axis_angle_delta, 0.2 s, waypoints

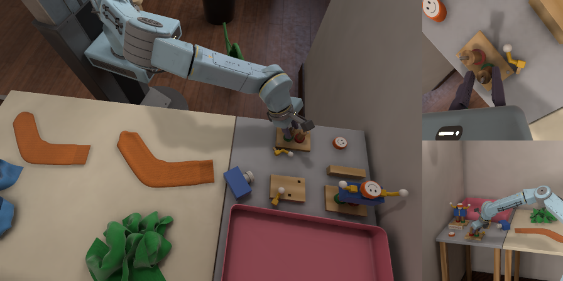R 771 -175 55, 48 -13 -87, -27 -96 -1, 33. Camera 713 -565 701, -22 38 -90, 91 40 -5

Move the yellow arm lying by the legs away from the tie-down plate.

position: -0.2 0.0 0.5; rotation: 0.32 0.93 -0.17 0.1
